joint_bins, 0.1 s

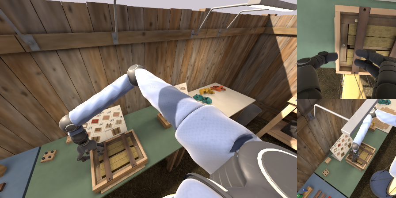R joints 91 4 -113 102 -67 -4 -83, 608 148 176, 0 0 -100, 1 -100 0, 44, tips 0 -34 159, 15 33 160, -15 33 160. Torso joints 905. Base. Camera 135 -48 935, 71 -37 -60, -47 -88 0

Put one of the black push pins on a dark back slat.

128 128 128 128 128 128 128 74 128 128 128 128 128 128 128 128 128 128 128 148 128
